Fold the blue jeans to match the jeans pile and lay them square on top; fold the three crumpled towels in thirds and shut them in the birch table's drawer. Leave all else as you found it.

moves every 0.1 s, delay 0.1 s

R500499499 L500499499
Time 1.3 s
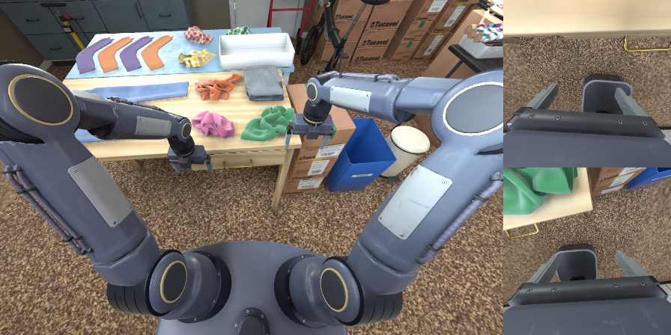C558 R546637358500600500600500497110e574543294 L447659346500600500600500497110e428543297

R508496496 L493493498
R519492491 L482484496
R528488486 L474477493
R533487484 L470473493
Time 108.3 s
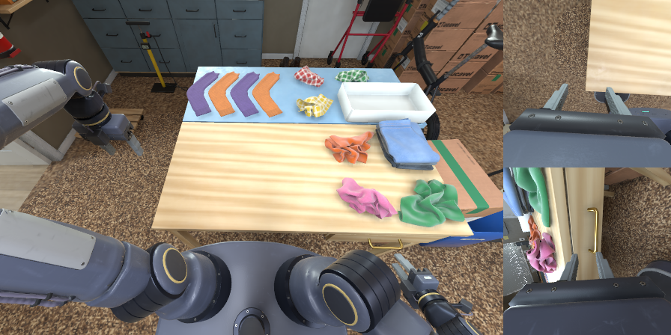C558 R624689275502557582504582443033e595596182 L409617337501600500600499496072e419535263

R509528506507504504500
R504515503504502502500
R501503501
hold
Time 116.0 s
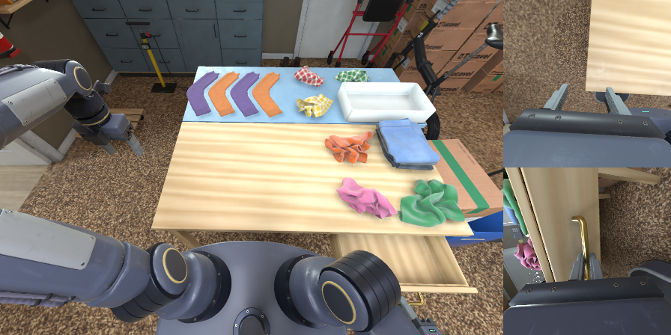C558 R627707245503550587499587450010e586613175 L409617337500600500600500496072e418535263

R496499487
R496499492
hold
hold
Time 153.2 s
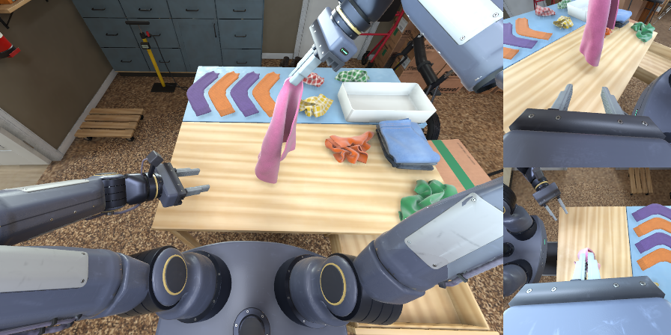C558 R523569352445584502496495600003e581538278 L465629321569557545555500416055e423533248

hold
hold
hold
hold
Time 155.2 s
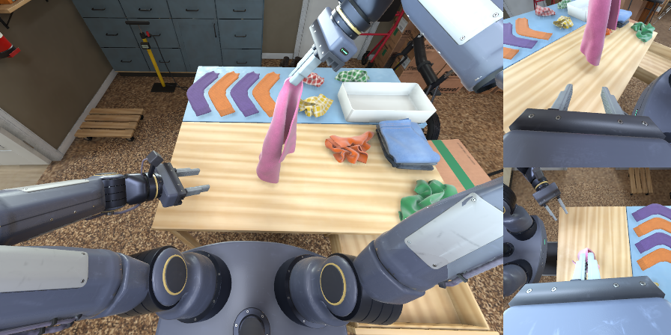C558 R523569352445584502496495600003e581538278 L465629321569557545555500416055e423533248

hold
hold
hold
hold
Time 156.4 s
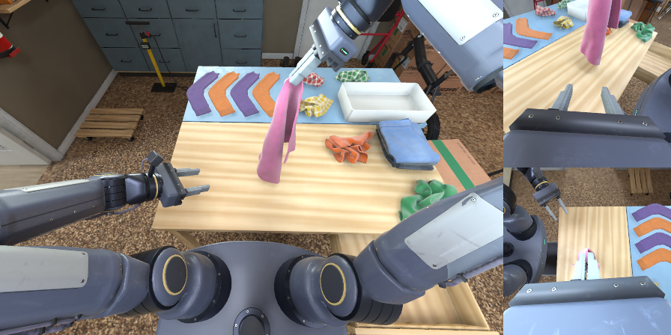C558 R523569352445584502496495600003e581538278 L465629321569557545555500416055e423533248

hold
hold
hold
hold
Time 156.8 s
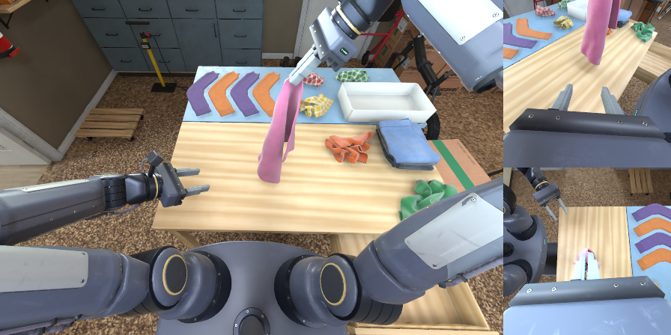C558 R523569352445584502496495600003e581538278 L465629321569557545555500416055e423533248

hold
hold
hold
hold
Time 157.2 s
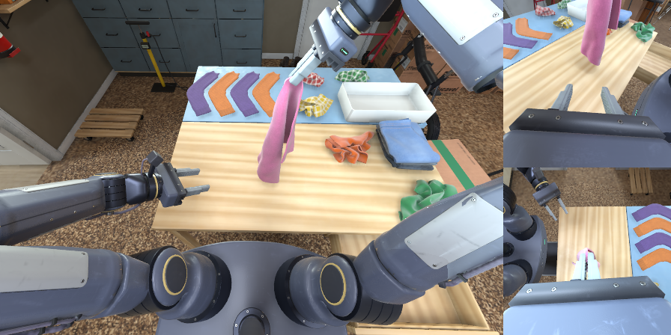C558 R523569352445584502496495600003e581538278 L465629321569557545555500416055e423533248

hold
hold
hold
hold
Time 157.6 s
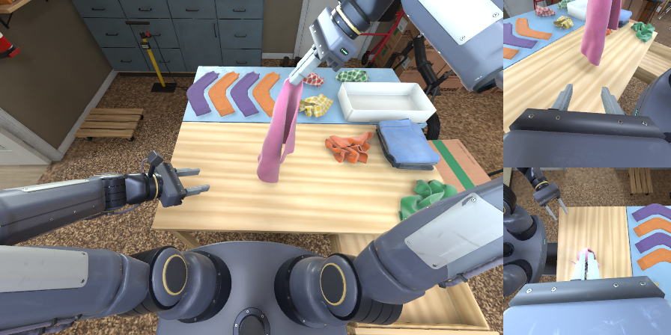C558 R523569352445584502496495600003e581538278 L465629321569557545555500416055e423533248

hold
hold
hold
hold
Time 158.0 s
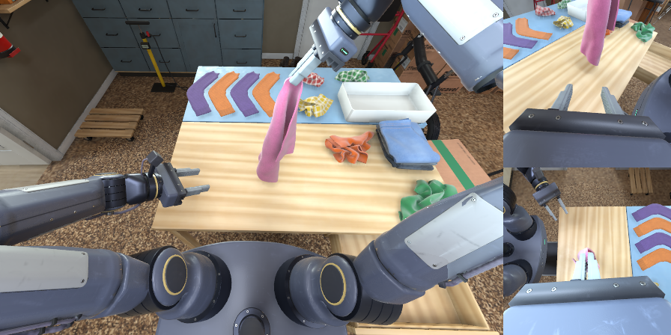C558 R523569352445584502496495600003e581538278 L465629321569557545555500416055e423533248

hold
hold
hold
hold
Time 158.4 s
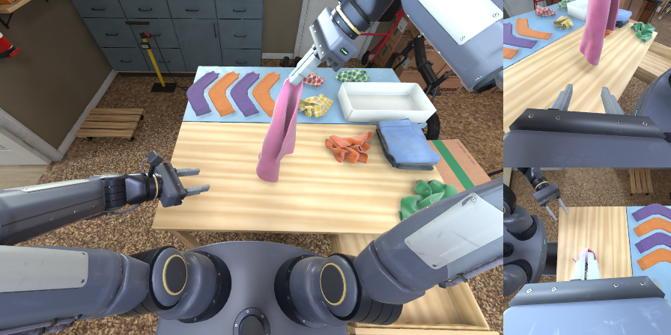C558 R523569352445584502496495600003e581538278 L465629321569557545555500416055e423533248

hold
hold
hold
hold
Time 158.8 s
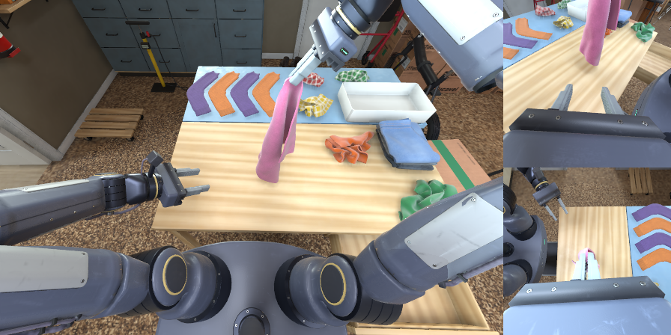C558 R523569352445584502496495600003e581538278 L465629321569557545555500416055e423533248

hold
hold
hold
hold
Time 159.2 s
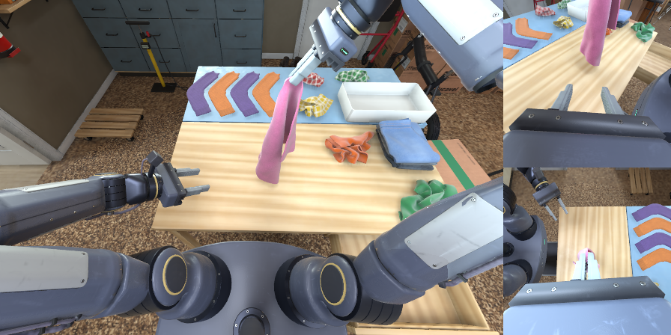C558 R523569352445584502496495600003e581538278 L465629321569557545555500416055e423533248

hold
hold
hold
hold
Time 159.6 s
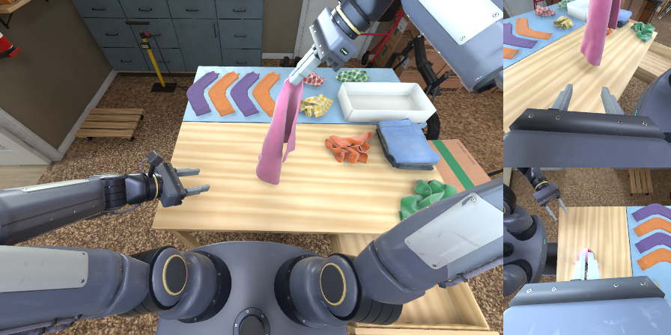C558 R523569352445584502496495600003e581538278 L465629321569557545555500416055e423533248

hold
hold
hold
hold
hold
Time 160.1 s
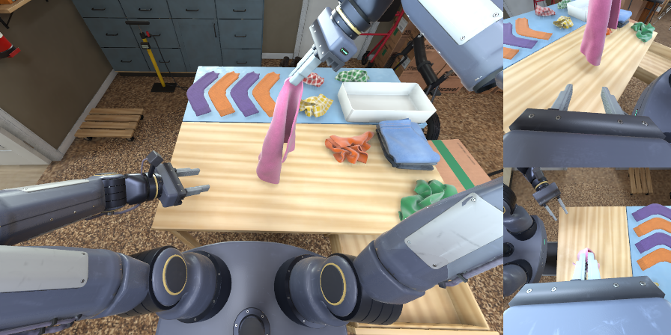C558 R523569352445584502496495600003e581538278 L465629321569557545555500416055e423533248

hold
hold
hold
hold
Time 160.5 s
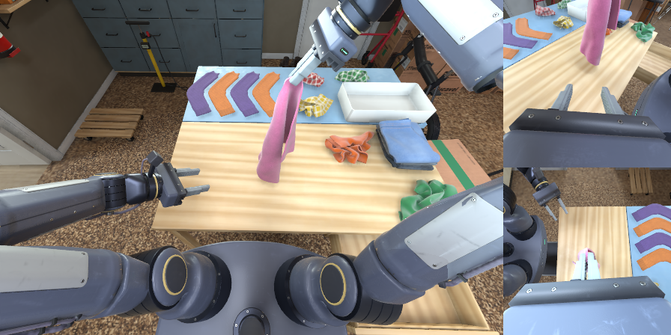C558 R523569352445584502496495600003e581538278 L465629321569557545555500416055e423533248

hold
hold
hold
hold
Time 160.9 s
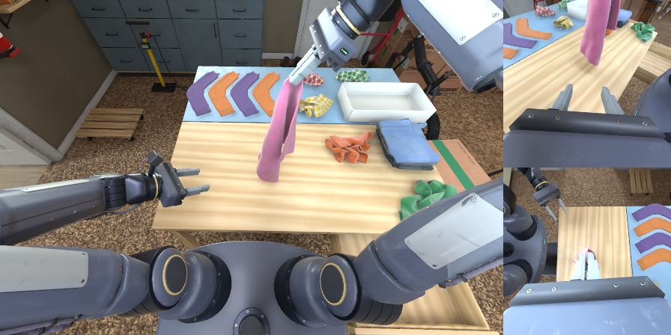C558 R523569352445584502496495600003e581538278 L465629321569557545555500416055e423533248

hold
hold
hold
hold
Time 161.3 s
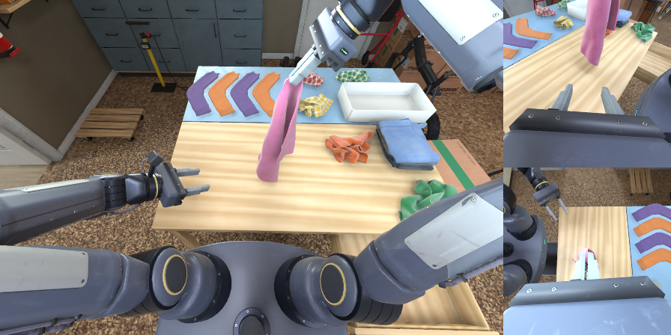C558 R523569352445584502496495600003e581538278 L465629321569557545555500416055e423533248

hold
R499499498500503500500
R499499499500506500500
R499499499500507500500
R500499499500507500500
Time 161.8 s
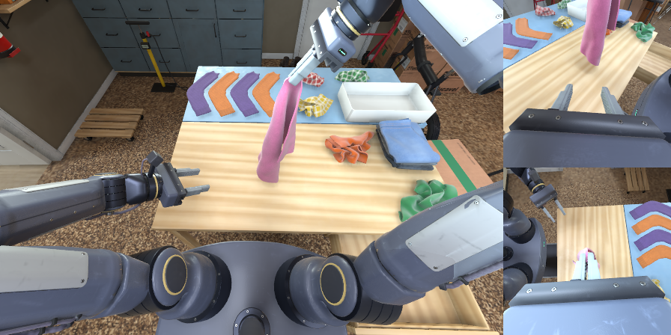C558 R523569352446584505502495600003e581538277 L465629321569557545555500416055e423533248

R500499499500508500500
R500499498500509500500
R500499499501509500500
R500499499501509500500
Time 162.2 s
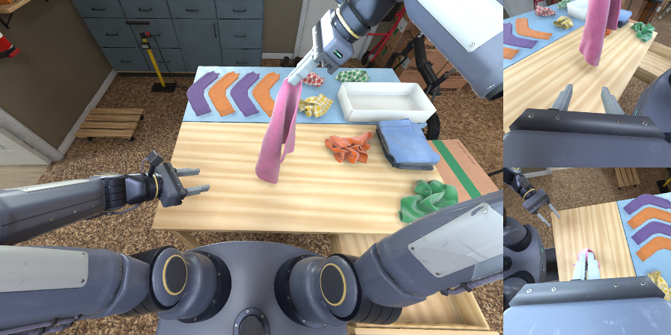C558 R523569352446584511513495599003e581536274 L465629321569557545555500416055e423533248

R499500499500509500500
R499499499500509500500
R500499499500509500500
R500499499500510500500
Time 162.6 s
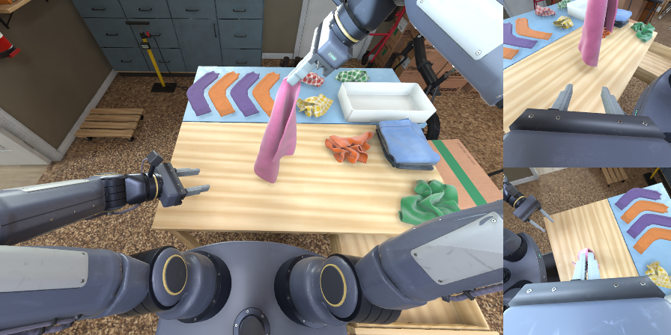C558 R522569352449584519528495596003e581535270 L465629321569557545555500416055e423533248

R500499499500510500500
R500500499500510500500
R501500499500510500500
R500499499500510500500
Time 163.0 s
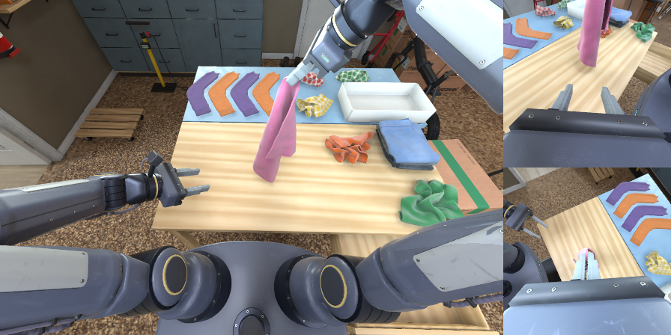C558 R522570352452584526542495591003e580534266 L465629321569557545555500416055e423533248

R500500499500511500500
R500500499500511500500
R501500499500510500500
R501499500500510500500
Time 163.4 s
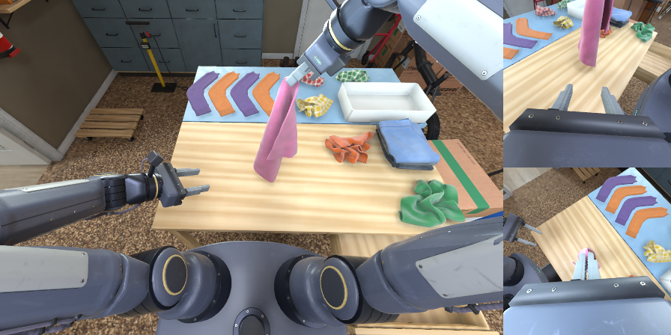C558 R522570352457584534556496583003e580534263 L465629321569557545555500416055e423533248

R501500500500510500500
R501500499500510500500
R501500499501510500500
R501500499501510500500
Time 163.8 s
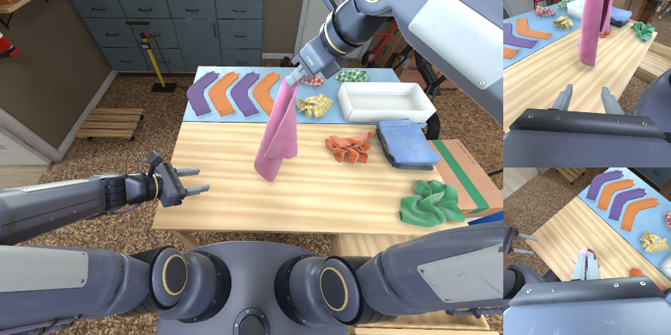C558 R523570353463584540568495573003e580533261 L465629321569557545555500416055e423533248

R501500500500510500500
R501500500500510500500
R501501499500507500500
R501502499500504500500
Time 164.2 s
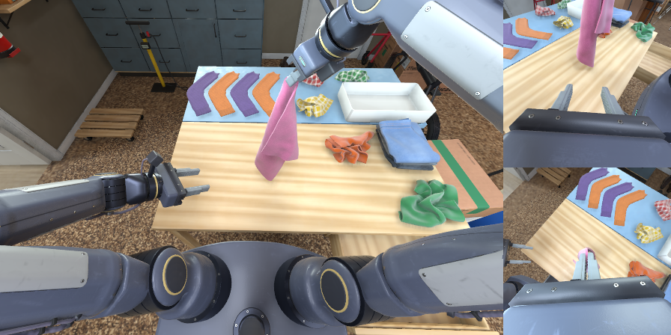C558 R523571353469584545578495562003e579533259 L465629321569557545555500416055e423533248

R501505499
R500509499
R500512499
R500513499
